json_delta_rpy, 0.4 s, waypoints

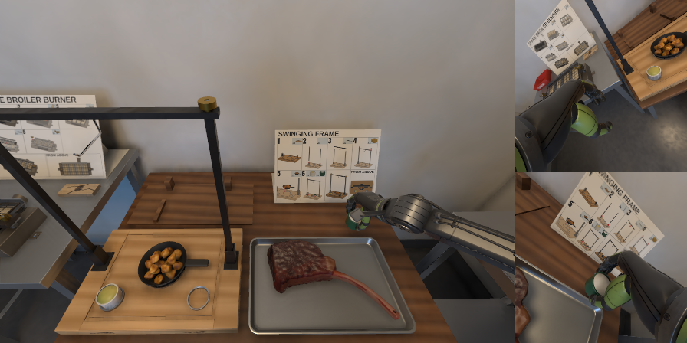R 523 -302 888, 13 1 -99, 99 6 13, 46, tips 15 15 125, 24 74 126, 7 77 126, -10 42 58, -22 41 53. L 179 579 1024, -1 -1 -100, -100 -9 2, 42, tips 15 -18 124, 24 -75 125, 7 -76 125, -10 -40 66, -22 -39 60. Base. Head 0 41. Camera 105 1 1436, 76 0 -65, 0 -100 0

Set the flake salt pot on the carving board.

{"right": {"position": {"x": -16.9, "y": 43.4, "z": 4.5}, "rotation": {"roll": -0.5, "pitch": 0.0, "yaw": 6.8}, "grip": 0.33, "thumb": {"thumb_x": -0.1, "thumb_y": 3.6, "thumb_z": 0.0}, "index": {"index_x": -0.1, "index_y": -2.9, "index_z": -0.9}, "middle": {"middle_x": 0.0, "middle_y": -4.0, "middle_z": -1.0}, "ring": {"ring_x": 0.0, "ring_y": 0.5, "ring_z": 1.2}, "little": {"little_x": 0.9, "little_y": -0.7, "little_z": 1.2}}, "left": {"position": {"x": 0.0, "y": -0.3, "z": 0.2}, "thumb": {"thumb_x": -0.1, "thumb_y": -0.1, "thumb_z": 0.0}, "index": {"index_x": 0.2, "index_y": 0.3, "index_z": -0.1}, "middle": {"middle_x": -0.2, "middle_y": -0.8, "middle_z": 0.0}, "ring": {"ring_x": -0.1, "ring_y": 0.4, "ring_z": -0.5}, "little": {"little_x": 0.6, "little_y": -0.1, "little_z": -0.7}}, "base": {"forward": 0.1, "left": 0.1, "turn_left": 0.0}}
